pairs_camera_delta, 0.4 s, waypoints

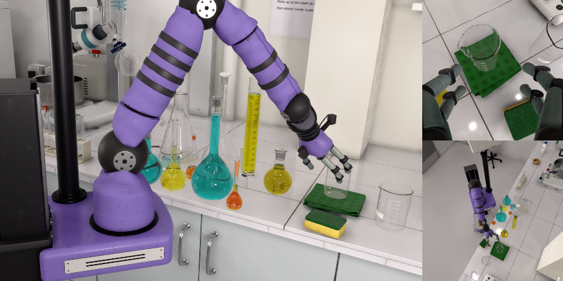R 325 75 1264, 48 63 61, 57 31 -76, 86, tips 19 -51 146, 18 51 147, -18 51 147, -18 -51 147. Camera 601, 5 -94 -33

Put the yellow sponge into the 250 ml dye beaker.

position x=-33 y=+24 z=-20 rotation rx=-1.9 ry=+26.2 rz=+9.8 grip=+1 thumb thumb_x=+0 thumb_y=+0 thumb_z=+0 index index_x=+0 index_y=+0 index_z=+0 middle middle_x=+0 middle_y=+0 middle_z=+0 ring ring_x=+0 ring_y=+0 ring_z=+0
